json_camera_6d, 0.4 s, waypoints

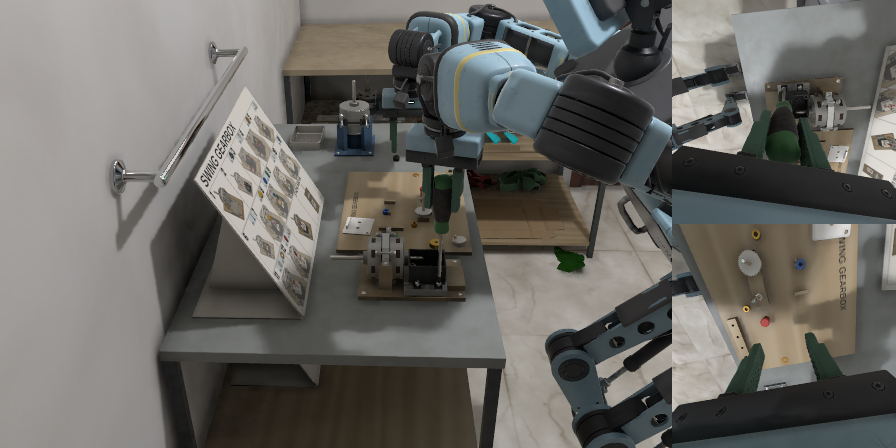R 154 -165 1437, 4 86 51, -100 -1 8, 52. L 171 -36 1091, 4 86 50, -93 -16 34, 33. Base. Camera 721, -3 -86 -51
{"right": {"position": [0.154, -0.165, 1.437], "rotation": [-0.074, 0.511, -0.856, -0.997, -0.008, 0.081], "gripper": 0.052}, "left": {"position": [0.171, -0.036, 1.091], "rotation": [-0.376, 0.481, -0.792, -0.926, -0.158, 0.344], "gripper": 0.033}, "base": [0.000, 0.000, 0.000]}

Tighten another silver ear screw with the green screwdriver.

{"right": {"position": [0.154, -0.165, 1.436], "rotation": [-0.074, 0.511, -0.856, -0.997, -0.007, 0.082], "gripper": 0.052}, "left": {"position": [0.172, -0.034, 1.091], "rotation": [-0.957, 0.176, -0.229, -0.287, -0.474, 0.832], "gripper": 0.000}, "base": [0.000, 0.000, 0.000]}
